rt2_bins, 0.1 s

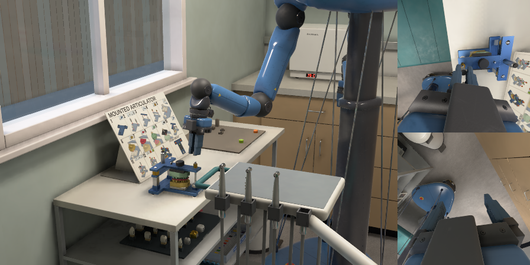R 319 -456 912, 0 0 -100, 0 -100 0, 94. L 28 712 964, -5 17 -99, 97 25 0, 14. Base. Camera -1419 1698 1563, 79 -55 -29, -57 -82 -1

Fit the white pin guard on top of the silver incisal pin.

0 128 128 128 128 128 128 0 127 127 124 128 128 128 255 128 128 128
